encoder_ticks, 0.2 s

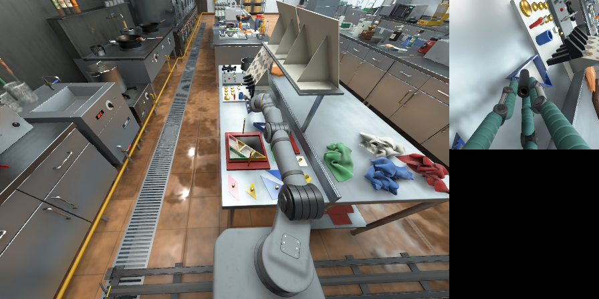R joints 27 -28 78 18 -10 36 67, 958 -59 910, 79 1 -61, 59 25 77, 22. Torso joints 679. Base. Camera 18 166 1511, 66 -2 -75, -3 -100 0
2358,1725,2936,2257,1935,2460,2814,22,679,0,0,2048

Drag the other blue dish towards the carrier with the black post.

2365,1713,2891,2294,1927,2529,2794,12,679,0,0,2048
